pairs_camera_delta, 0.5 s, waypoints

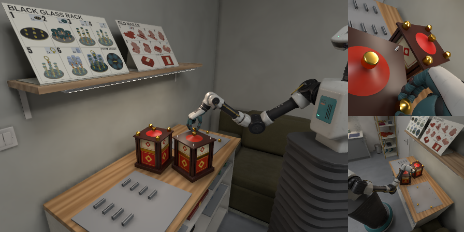R 131 84 1241, 0 94 33, -99 5 -15, 16, tips 16 32 124, 24 62 125, 6 64 124, -10 41 63, -21 40 57. Base. Camera 724, 0 -94 -33

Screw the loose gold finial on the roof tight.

position x=-1 y=-1 z=-1 rotation rx=-0.1 ry=+42.2 rz=+14.6 grip=-15 thumb thumb_x=+1 thumb_y=+21 thumb_z=-8 index index_x=-1 index_y=-10 index_z=-3 middle middle_x=-1 middle_y=-9 middle_z=-4 ring ring_x=+0 ring_y=+0 ring_z=-5 little little_x=+0 little_y=+1 little_z=-4 | base forward=+0 left=+0 turn_left=+0.0
